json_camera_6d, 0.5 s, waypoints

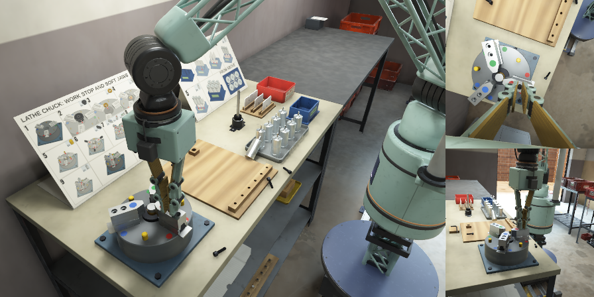R -124 129 754, -1 81 58, 92 23 -31, 10. Base. Camera 701, 1 -81 -58
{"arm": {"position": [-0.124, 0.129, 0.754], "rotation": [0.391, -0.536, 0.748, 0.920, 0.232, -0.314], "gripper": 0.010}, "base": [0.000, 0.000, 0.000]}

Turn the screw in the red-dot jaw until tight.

{"arm": {"position": [-0.125, 0.128, 0.753], "rotation": [0.386, -0.537, 0.750, 0.922, 0.230, -0.311], "gripper": 0.025}, "base": [0.000, 0.000, 0.000]}
